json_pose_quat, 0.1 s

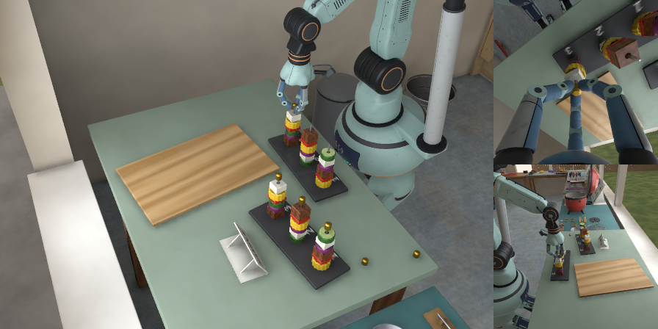R 270 22 158, 0 2 -100, 87 50 0, 9, tips 0 -11 145, 11 6 145, -12 6 145. Base. Camera 927 1045 1054, -32 -65 -69, -90 43 2
{"arm": {"position": [0.270, 0.022, 0.158], "rotation": [0.006, -0.501, -0.866, -0.005], "gripper": 0.009, "thumb": [0.000, -0.011, 0.145], "index": [0.011, 0.006, 0.145], "middle": [-0.012, 0.006, 0.145]}, "base": [0.000, 0.000, 0.000]}

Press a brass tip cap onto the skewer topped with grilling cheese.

{"arm": {"position": [0.271, 0.021, 0.160], "rotation": [0.005, -0.501, -0.866, -0.006], "gripper": 0.010, "thumb": [0.000, -0.013, 0.145], "index": [0.013, 0.007, 0.145], "middle": [-0.014, 0.007, 0.145]}}
